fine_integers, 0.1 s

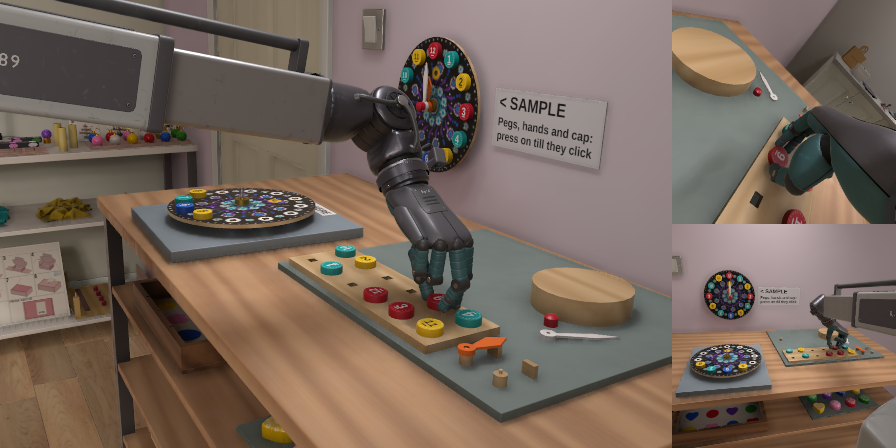R 697 -161 35, -1 0 -100, -1 -100 0, 23, tips 15 28 121, 24 66 123, 7 66 122, -8 30 72, -16 31 63. Base. Camera 137 -738 350, 55 79 -27, 82 -57 2
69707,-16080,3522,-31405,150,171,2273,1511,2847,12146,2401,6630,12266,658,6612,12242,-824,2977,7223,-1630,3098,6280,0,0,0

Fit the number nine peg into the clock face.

69710,-16057,3491,-31410,150,175,781,1698,4706,11463,2242,5605,12013,614,5595,11881,-824,2877,6823,-1630,2998,5880,15,-4,2
